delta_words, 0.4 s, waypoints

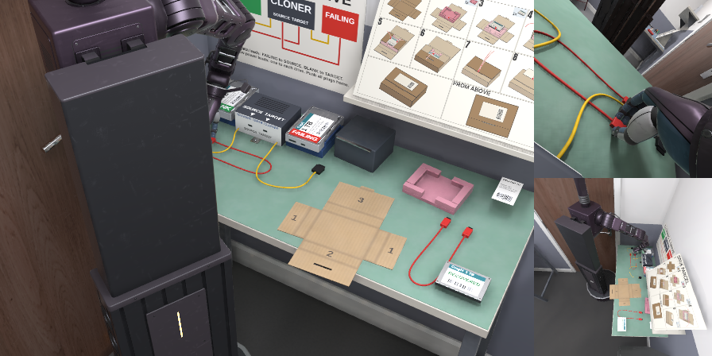R -171 1126 1447, 0 100 0, -49 0 -87, 11, tips 13 28 104, 19 51 105, 5 51 105, -8 34 49, -18 34 44. Base. Camera 1138, -1 66 75, 100 1 0

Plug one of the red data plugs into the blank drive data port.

R left 2 up 23 away 4 cw 9 close 11t502520493i499489496m500490495r500501499l500500500 B500500500
